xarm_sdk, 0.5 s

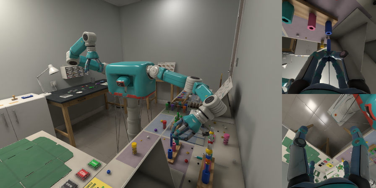R 349 -60 398, 0 0 -100, 0 100 0, 126, tips 0 -73 123, 72 0 123, 0 72 123, -72 0 123. L 472 576 132, 39 -64 -66, 37 77 -53, 7, tips 0 8 122, 6 0 122, 0 -12 124, -11 0 124. Base. Camera 983 733 496, -80 -52 -29, -53 85 -5
right.set_servo_cartesian([349.2, -60.1, 397.7, 180.0, -0.1, -180.0])
right.set_gripper_position(850)
right.move_thumb(0.0, -72.6, 123.2)
right.move_index(72.4, 0.0, 123.3)
right.move_middle(0.0, 72.4, 123.3)
right.move_ring(-72.4, 0.0, 123.3)
left.set_servo_cartesian([472.2, 576.2, 131.7, -141.5, 32.4, 177.4])
left.set_gripper_position(46)
left.move_thumb(0.0, 8.4, 121.8)
left.move_index(6.1, 0.0, 122.3)
left.move_middle(0.0, -11.8, 124.4)
left.move_ring(-11.4, 0.0, 124.5)
base.move(0.0, 0.0, 0.0)

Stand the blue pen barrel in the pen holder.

right.set_servo_cartesian([349.3, -60.3, 397.7, 180.0, -0.1, -180.0])
left.set_servo_cartesian([471.9, 575.4, 108.7, -139.7, 33.3, 178.5])
left.set_gripper_position(0)
left.move_thumb(0.0, 6.7, 121.3)
left.move_index(3.1, 0.0, 120.7)
left.move_middle(0.0, -3.5, 121.0)
left.move_ring(-2.8, 0.0, 120.3)
base.move(0.1, 0.0, 0.0)
